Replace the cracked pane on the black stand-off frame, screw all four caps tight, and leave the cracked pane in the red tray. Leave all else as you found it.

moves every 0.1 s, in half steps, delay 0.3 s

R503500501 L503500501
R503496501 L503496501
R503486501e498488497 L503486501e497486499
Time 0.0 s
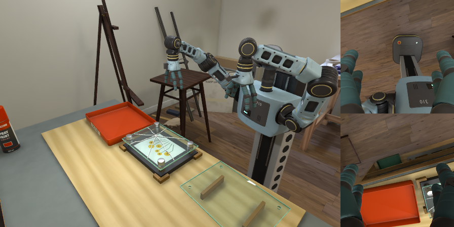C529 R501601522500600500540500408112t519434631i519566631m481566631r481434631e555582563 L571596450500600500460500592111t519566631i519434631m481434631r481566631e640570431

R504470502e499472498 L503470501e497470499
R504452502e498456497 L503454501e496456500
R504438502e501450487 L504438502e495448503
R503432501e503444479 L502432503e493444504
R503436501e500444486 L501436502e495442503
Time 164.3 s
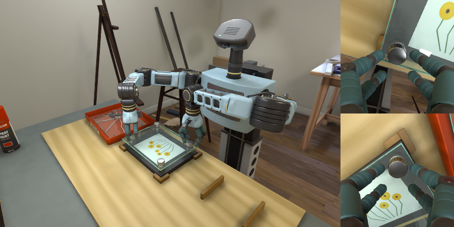C529 R452636449500600500476500597036t519474631i519526631m481526631r481475631e460590524 L519636436500600500408500539035t519526631i519474631m481474631r481526631e567572376

R480498510500342500500 L481500489500342500500e500468519
R480498506500342500500 L485498484500342500500
R479500501500344500500 L488498482501342502500
R480500494501344502500 L493498478499344503500
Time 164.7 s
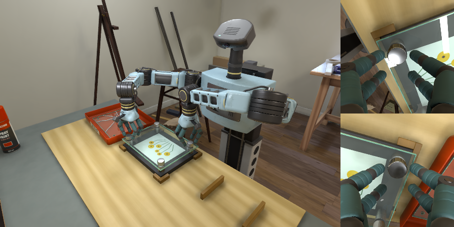C529 R449636452499600500410500544036t519474631i519526631m481526631r481475631e461590527 L515636436500600499411500455035t519526631i519474631m481474631r481526631e566568379

R481498489501344502500e498496482 L496498476499344503500
R483498485501342502500 L503498475501344502500
R486498483500350500500 L505498475501350502500
R494498487500392500500 L508498483501392502500
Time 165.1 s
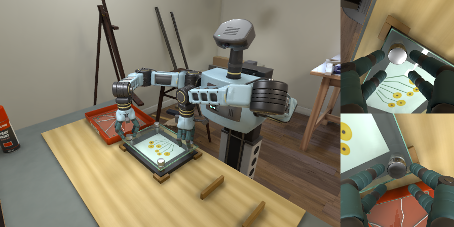C529 R445636452500600500409500460036t519474631i519526631m481526631r481475631e461591527 L513636433500600499478499402035t519526631i519474631m481474631r481526631e567563382

R497498492500438500500 L506498491500438500500
hold
hold
hold
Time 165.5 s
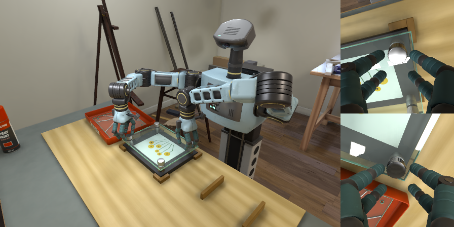C529 R443636450500600500460500408036t519474631i519526631m481526631r481475631e460591524 L513635429499600499550500413035t519526631i519474631m481474631r481526631e570558383

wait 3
R506498501t500506500i500494500m500494500r500506500 L504500500t500494499i500505500m500505500r500495500
R506498501501502502500t500510500m500490500r500510500 L506500501503502501500i500511500m500510500r500490500
R504496502t500505500i500494500m500495500r500505500 Lt500495500
R504496502500502500500t500501500i500494500m500495500r500505500 Lt500496500i500504500m500504500r500496500
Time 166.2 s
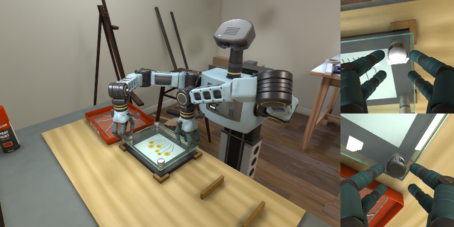C529 R443636449500600500467500406036t519474631i519526631m481526631r481475631e460591524 L513635429500600499556499417035t519526631i519474631m481474631r481526631e570557384

R503498501500502500500t500502499i500498499m500499500r500501500 L504500500500502500500t500499500
R504498500500504500500t500509497i500489496m500490496r500510496 L504500500500504500500t500493498i500511496m500509497r500492497
R503498501500504500500t500516494i500480491m500481492r500519492 L503500501t500488495i500521491m500518492r500482492
R504498502500508500500t500519492i500474488m500476488r500524488 L503500501500508500500t500484493i500527487m500523489r500477489
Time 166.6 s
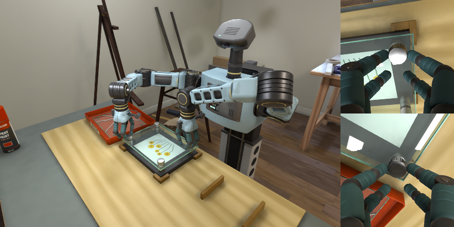C529 R443635450499600500466500406026t519480632i519521632m481519631r481481631e460591524 L513635429500600500555500416024t519521631i519480632m481483631r481517631e571557383

R505498504500528500500t500518493m500483492r500517492 L502498503500528500500i500526488m500517491
R509496506500552500500t500518493i500474488 L500498507500552500500t500483494i500527488r500487494
R512496511500588500500 L500498514498588501500t500484494m500512494
R518498512500620500500 L500498519498620501500r500488494
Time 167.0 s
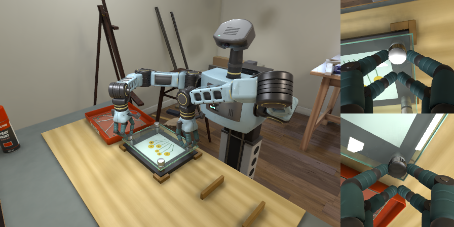C529 R443636450500600500463500407022t519482631i519519631m481506626r481494626e460591524 L513636429500600500553500415021t519519630i519481631m481494626r481506626e571558383

R522498512500640500500 L504498524500640500500
R525498510500650500500e503494512 L508498523500650500500e483530492
R528498506500654500500 L512498523500654500500
R527498501498656501500 L517500520500654500500
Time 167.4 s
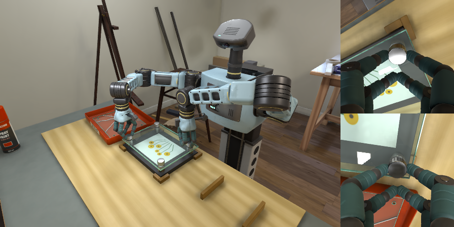C529 R444636451500600500429500429021t519482631i519519631m481506627r481495627e460591526 L513636431500600500514500401021t519519630i519482631m481494626r481505626e569560382

R528498496498656501500 L521500517500654500500
R526498493500654500500 L525498513500654500500
R525498486500654500500 L527498509500654500500
R520498483500656500500e498494482 L528500503500654500500
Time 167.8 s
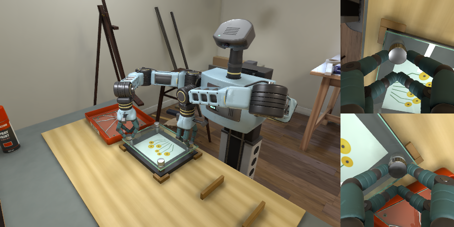C529 R448636453500600500400500506021t519482630i519520631m481506627r481494627e461591528 L514636435500600500436500424021t519519630i519482631m481494627r481505626e566565381

R516498480500656500500e499488479 L528500499500654500500
R512498478498656501500 L526500493498656501500
R506498477498654501500 L526500488500656500500e515526479
R502498477498654501500 L521498484500656500500e516526477
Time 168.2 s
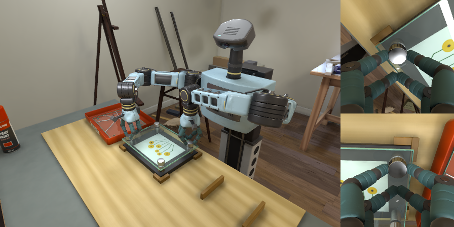C529 R451636451500600500439500580021t519482630i519520631m481506627r481494627e461591526 L517636436500600500400500499021t519519630i519482631m481494627r481505626e566571378

R498498478500656500500 L517498482500654500500e516526477
R492498481500656500500 L513500480500654500500e515528479
R489498483500656500500 L507500478500654500500
R485498488498656501500 L504500476498654501500
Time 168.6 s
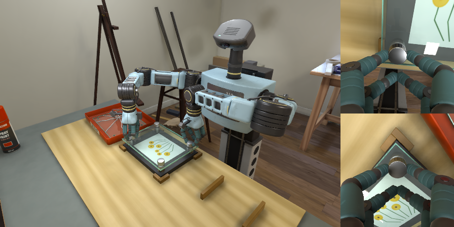C529 R452636447499600500521500598021t519482631i519519631m481506627r481494627e460589523 L521636435500600500435500576021t519519630i519482631m481494627r481505626e568575375

R483498492498656501500 L498500478498656501500
R481498496498656501500 L493500478500656500500
R482498502500654500500 L488500482500656500500
R483498506500654500500 L486500485500656500500e498522497
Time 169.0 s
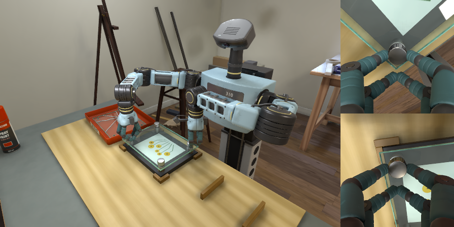C529 R449636444500600500588500547021t519482631i519519631m481506627r481494627e460588520 L522636431500600500514500599021t519519630i519481631m481494627r481505626e570579372

R483498511500656500500 L482500490500656500500e491514504
R486496516500656500500 L481498496498654501500
R490496518500656500500 L481498500498654501500
R494498520500648500500e501494513 L482500505500648500500
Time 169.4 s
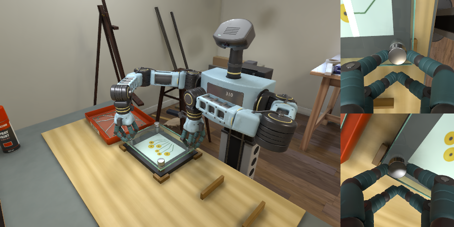C529 R445636444500600500593500464021t519482631i519519631m481506627r481494627e460588519 L520636428500600500585500553021t519519630i519481631m481494627r481505626e571584370

R498498516500608500500 L486500504500608500500
L495500503500562500500
R502496503501526502500
hold
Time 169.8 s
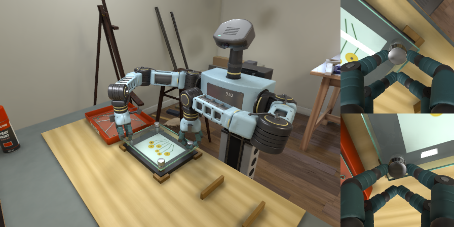C529 R443636447500600500534500406021t519482631i519519631m481506627r481494627e460588521 L516636427500600500596500471021t519519630i519482631m481494627r481505626e568586371

hold
hold
hold
R503496498499498498500t500509497i500486495m500494497r500506497 L503498498500498500500t500492497i500514495m500506497r500494497
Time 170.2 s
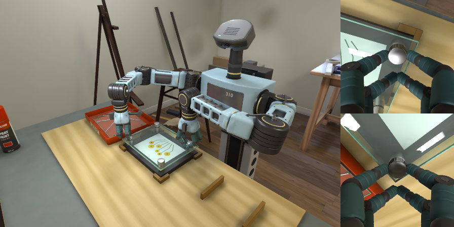C529 R443636448500600500508500400021t519482631i519519631m481506627r481494627e461587522 L515636428500600500585500447021t519519630i519481631m481494627r481505626e567587372

R503496498499494498500t499500500i500499500m500499500r500499500 L503496498498494501500t500499500i500499500m500499500r500499500
R505496497499480498500t500498500i500502500m500502500r500498500 L506496498498478501500t500502500i500498500m500498500r500502500
R506496494500458500500t500496500i500504500m500504500r500496500 L509498496500458500500t500504500i500496500m500496500r500504500
R507498488500420500500t500493500i500507500m500512502r500489502 L514498496501420502500t500507500i500494500m500489502r500512502
R511498484500386500500t500493500i500507500m500514503r500486503 L521500496501386502500t500507500m500486503r500514503
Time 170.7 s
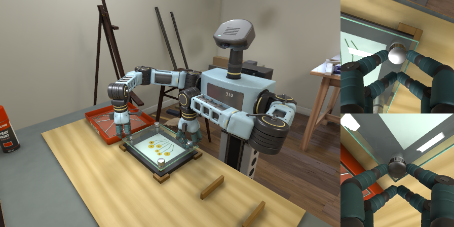C529 R443636448500600500510500400024t518480631i519520631m481506627r481493627e461587522 L515636428500600500586500448024t519520630i519480631m481493627r481506627e567587372

R514498481498362501500t500497500i500503500m500514503r500487503 L526500500501362502500t500502501i500497500m500487503r500514503e518484491
R520498483498350501500m500510502r500490502 L527500504500350500500m500491503e515482493
R525500486498344501500i500499500 L524498508502346499500m500494502r500506502e511478498
R525500491500344500500t500501500r500496501 L523498514502344499500m500496501r500504501
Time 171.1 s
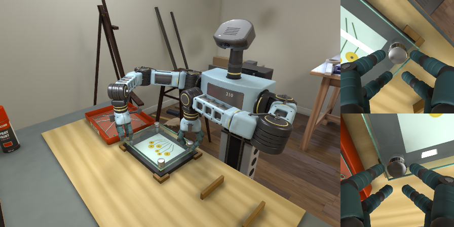C529 R443635446500600500553500415038t518473631i519527631m481517629r481483629e460588521 L517636427499600500600501492036t519527630i519474631m481483629r481517629e569586371

R527500497501344502500m500502501 L521498517501344502500
R527498501501344502500 L516500521501342502500
R526498507500342500500e500502507 L512500523500342500500
R525498513500342500500e500498512 L506498524502342499500
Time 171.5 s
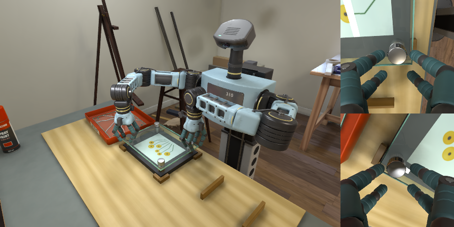C529 R447636443500600499599500484037t518474631i519526631m481524630r481475631e460588519 L520636428500600500572500570035t519526631i519474631m481475631r481525631e570583371

R521500517500342500500 L501498523501344502500
R517498520500342500500 L496500524501344502500e489468519
R512498523500344500500 L491500523501344502500
R509498525500344500500 L486498519500344500500
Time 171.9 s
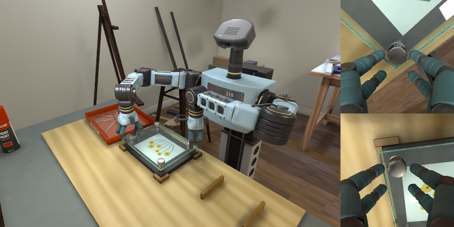C529 R450636445500600500575500566036t518474631i519526631m481526631r481475631e460589520 L522636432500600500492500600035t519526631i519474631m481474631r481525631e570579372

R502500525500344500500 L483498514500344500500
R496500524500342500500 L480498510501342502500
R493498522500342500500e502500518 L479500504501342502500
R489498519500342500500 L478498500501342502500
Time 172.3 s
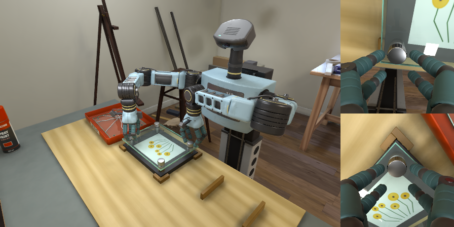C529 R452636448500600500498500600036t518474631i519526631m481526631r481475631e460590524 L520636435500600500419500559035t519526631i519474631m481474631r481526631e567574375

R484498515500344500500 L480500494501344502500
R482498512500344500500 L481498489501344502500e504468517
R478498507500344500500 L485498484501344502500
R478498500498342501500 L487498480501344502500
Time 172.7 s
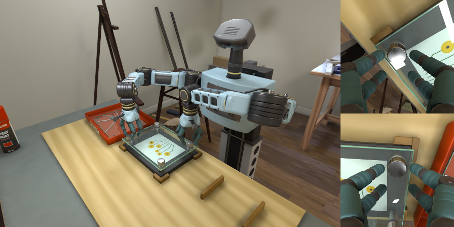C529 R450636452500600500422500562036t518474631i519526631m481526631r481475631e461590527 L516636436500600500403500475035t519526631i519474631m481474631r481526631e566570379

R480498494498342501500e499498491 L493498478501344502500
R481498489499342503500 L498498475501344502500
R483498485499344503500 L504498476501344502500
R486498483501350502500 L506500477502352499500
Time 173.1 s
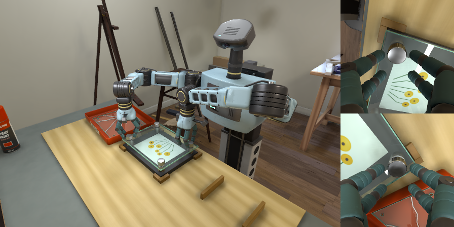C529 R446636453500600500402500480036t518474631i519526631m481526631r481475631e461591527 L513636434499600500457499410035t519526631i519474631m481474631r481526631e567565381

R494500487500392500500 L508500483502392499500
R497498492500438500500 L505500490500438500500
L505498497
hold
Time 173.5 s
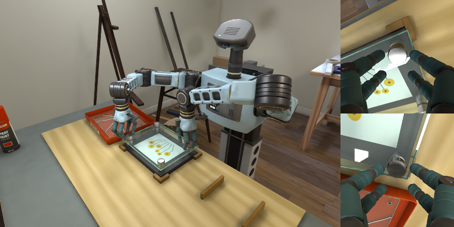C529 R443635450500600500451500413036t518474631i519526631m481526631r481475631e460591525 L513636430500600500539500408035t519526631i519474631m481474631r481526631e569559383

hold
hold
hold
R503500501t500511500i500489500m500490500r500510500 Lt500494500i500511500m500510500r500490500
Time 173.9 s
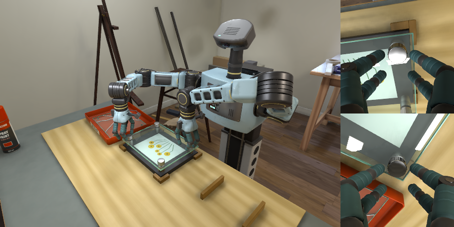C529 R443635450500600500467500406036t518474631i519526631m481526631r481475631e460591524 L513636429500600500555500416035t519526631i519474631m481474631r481526631e570558383

R504500502501502502500t500504499i500493499m500493499r500507499 L503500501502502499500
Rt500503500i500496500m500496500r500503500 Lt500494500i500505500m500505500r500495500
Rm500495500r500504500 Lt500499500i500500499m500504500r500496500
R503500501500502500500t500506499i500491498m500493498r500507499 L502500499500502500500t500493498i500511496m500509497r500492497
R503500501500504500500t500512496i500481493m500483493r500517494 L503500501t500487495i500521492m500518493r500483493
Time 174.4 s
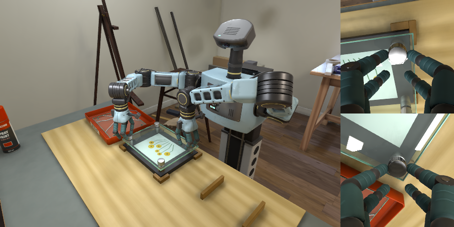C529 R443636450500600500466500406026t518479631i519521631m481520631r481481631e460591524 L513636429500600500554500416025t519521632i519480632m481482631r481518631e570558383

Rt500518493i500473488m500477489r500523489 L503500501500504500500t500482492i500528487m500523488r500477488
R504498502500508500500 L503500501501510502500t500483493m500517491r500483491
R505498504500526500500t500517494i500473488r500512494 L500500504501528502500t500482493i500528487m500513493r500487494
R507498507500552500500 L498498508500552500500
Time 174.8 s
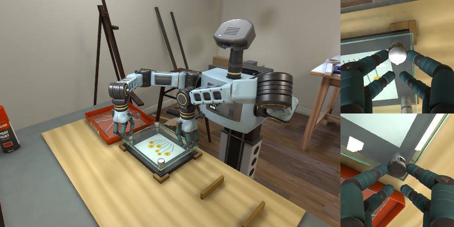C529 R443636450500600500465500406023t518481630i519520631m481509628r481490628e460591524 L513636429500600500554500416022t519520631i519481631m481493628r481508627e570558383

R512498511500588500500 L500498514498588501500
R517498515500620500500 L499500520498620501500
R521498515500640500500e503492515 L502500522500640500500
R525498513500650500500 L508500523500650500500
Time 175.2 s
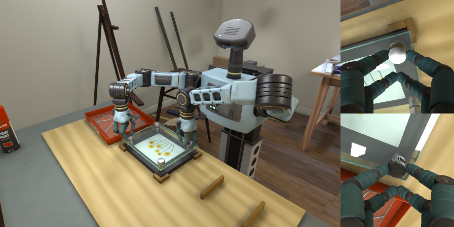C529 R443636451500600500449500414022t518482630i519519631m481505626r481494626e460592525 L513636430500600500537500407021t519519630i519481631m481495627r481506627e570559383

R528498506500654500500 L512500523500652500500e487528492
R527498501500656500500 L517500520500654500500
R528498496500656500500 L521500517500654500500
R525498491500656500500 L525500513501654502500
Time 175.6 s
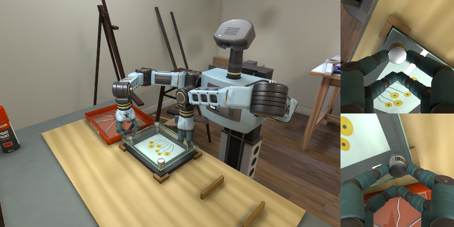C529 R446636453500600500404500473022t518482630i519519631m481505626r481494627e461591527 L513636433500600500462500407021t519519630i519481631m481494627r481505627e567564381

R523500488500654500500 L526500507501654502500
R520500483500654500500 L527500501501656502500
R516500480500656500500 L527500497498656501500
R512498478500656500500e498492478 L526500493498656501500e510524482
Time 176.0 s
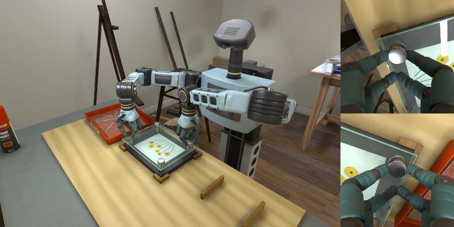C529 R450636452500600500417500556022t518481631i519519631m481505626r481494627e461591527 L516636436500600500405500468021t519519630i519481631m481494627r481505627e566569379

R506498477500656500500e498492475 L523500488498654501500
R500498478500656500500e499488477 L520500483500654500500
R496498479500656500500 L516500480500654500500
R490500480501656502500 L512500478500656500500
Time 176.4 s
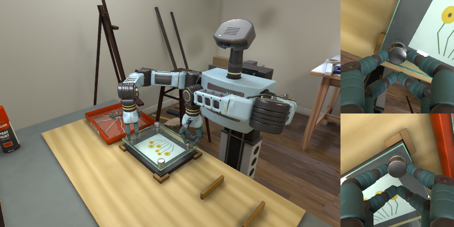C529 R452636449500600500488500599022t518481631i519519631m481505626r481494627e460591525 L520636436500600500414500552021t519519630i519481631m481494627r481505627e567574376

R486500483501656502500 L506500477500656500500
R482498488499654503500 L501500476500654500500
R481498493498654501500 L495500477500654500500e508524487
R479498497498656501500 L490500480498654501500e503520493
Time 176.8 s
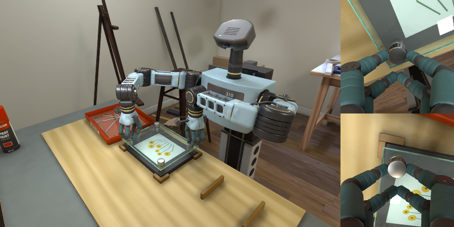C529 R451636445500600500568500573021t518481631i519519631m481505626r481494627e460589521 L522636432500600500483500599021t519519630i519481631m481494627r481505627e569578373

R479500501500656500500 L486500483498656501500e500520496
R479500509500656500500 L484500486500656500500e496520498
R483498514500656500500 L480500491500656500500
R485498517498656501500 L478500495500656500500
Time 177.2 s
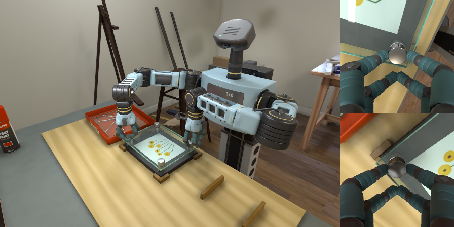C529 R447636443499600500600501496021t518481631i519519631m481505626r481494627e460589519 L521636429500600500564500577021t519519630i519481631m481494627r481505627e571582371

R490498521498656501500 L478500502500656500500
R493498522498648501500 L480500506498646501500
R496498517500606500500e501496509 L487500506498606501500
R502498511500560500500e502492506 L493500504500560500500
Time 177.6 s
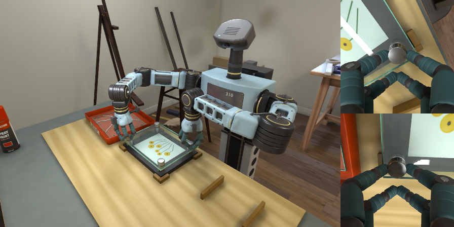C529 R444636445500600500562500421021t518481631i519519631m481505626r481494627e460588520 L517636427500600500600500501021t519519630i519481631m481494627r481505627e570585371

R503498505500526500500 L499500503500526500500
hold
hold
hold
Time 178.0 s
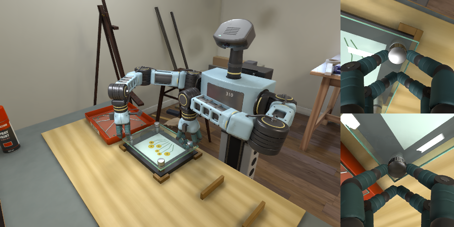C529 R443636448499600500510500401021t518481631i519519631m481505626r481494627e460588522 L515636428500600500585500448021t519519630i519481631m481494627r481505627e567588372

hold
R503498501500498500500t500509497i500486495m500494497r500506497 L503498501501498502500t500491497i500515495m500507497r500494497
R502498499500492500500t500501500i500501500m500499500r500499500 L504496500499494503500t501500500i500500501m500499500r500499500
R502498496500478500500t500498500i500502500m500502500r500498500 L506498498498480501500t500502500i500498500m500498500r500502500
R505498492500458500500t500496500i500504500m500504500r500496500 L509498496500458500500t500504500i500496500m500496500r500504500
R506498487500422500500t500493500i500506500m500512502r500489502 L514498496500422500500t499507500i500493499m500488501r500513501e509486496
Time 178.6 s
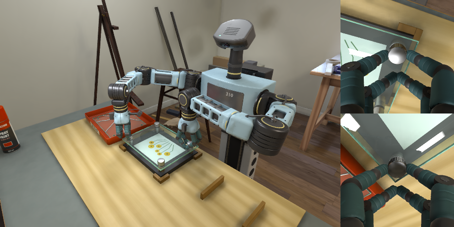C529 R443636448500600500508500400022t518481631i519519631m481505626r481494627e461587522 L515636428500600500584500446021t519519631i519481631m481494627r481506627e567588372

R511498484500388500500t500493500i500506500m500514503r500487503 L521498496500388500500t499508500i500493499m500486503r500515503
R515498483500364500500t500497500i500503500m500514504r500487503 L525500498500364500500t500503500i500497500m500487503r500514503
R520498483500354500500m500510503r500491502 L528500503501352502500t500499500m500491502
R523500488500348500500i500499500r500494502 L526500507501348502500r500506501
